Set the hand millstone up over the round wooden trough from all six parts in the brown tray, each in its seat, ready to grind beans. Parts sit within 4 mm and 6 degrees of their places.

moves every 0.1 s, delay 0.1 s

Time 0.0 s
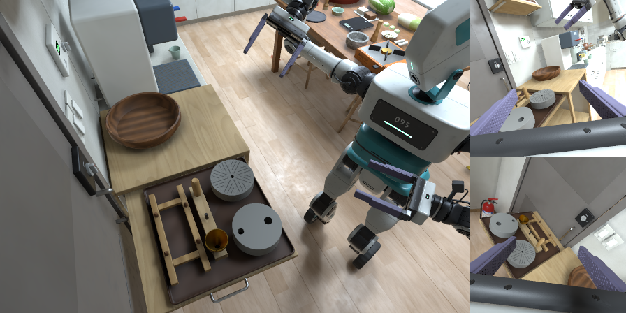C551 R522630452446550432416462538128e566659538 L592670370417507556556509582128e704715328

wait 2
R499501500
R498503499499500499500
R497506498498501498500
R496508497498501497500
R496510496498501496500
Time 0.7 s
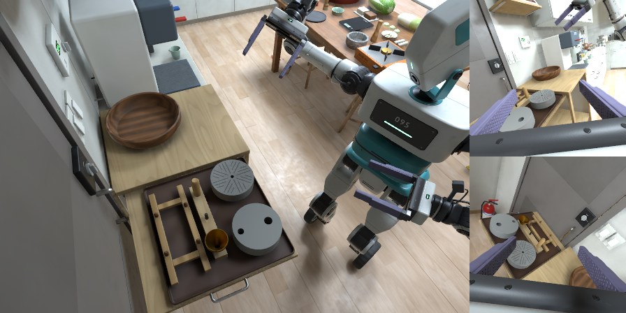C551 R521631451447549431415464539128e565661538 L592670370417507556556509582128e704715328

R495512495497501495500
R495513493497501495500
R495514490496500495500e495512496 Le500500500
R496516487496500494500e493514494
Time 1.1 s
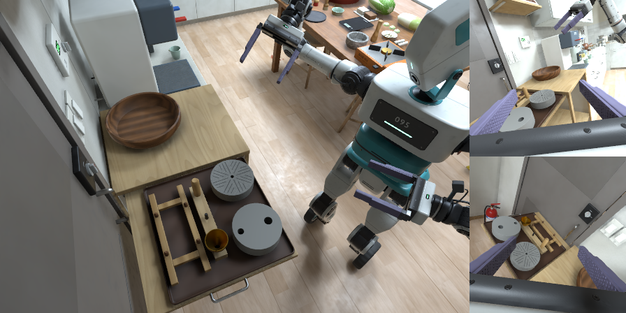C551 R519637449450550430414472542128e564665538 L592670370417507556556509582128e704715328

R498518483495499493500e492514492
R499520480496499493500e492514492
R501519477496498493500e491513490
R504517473496497493500e490511488
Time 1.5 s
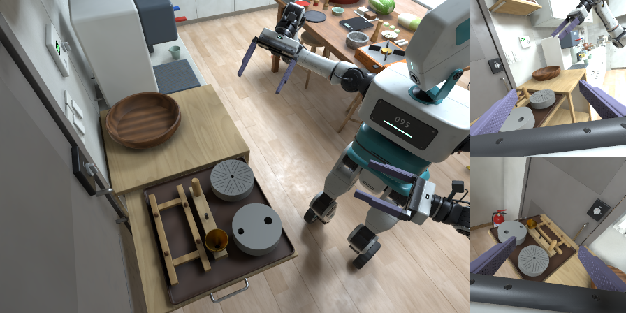C551 R518645441456550426411483542128e561671534 L592670370417507556556509582128e704715328

R507517470497496493500e489511487
R510517466497496494500e487510483
R513516464498495494500e486510482
R516515462498494494500e486506480
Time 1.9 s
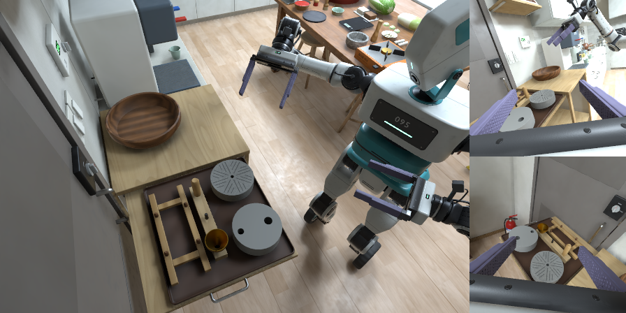C551 R521652427465551421408495538128e555675527 L592670370417507556556509582128e704715328

R520514462499493495500e487503481
R523513462500493496500e487500480
R524512463500494497500e488497480
R526512465501493497500e489494481
